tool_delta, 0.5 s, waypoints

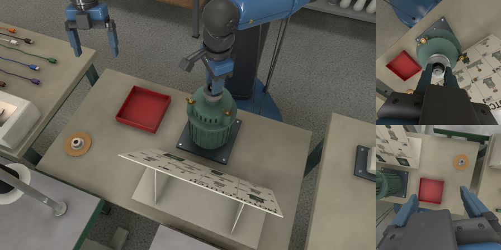R -269 564 571, -1 94 -34, -100 0 4, 94. L 56 617 489, 0 100 0, 37 0 -93, 29. Base. Camera 914, -2 86 50, 100 3 0

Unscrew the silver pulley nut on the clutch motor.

R500500500499500501500 L499499500499500616500 B500500500
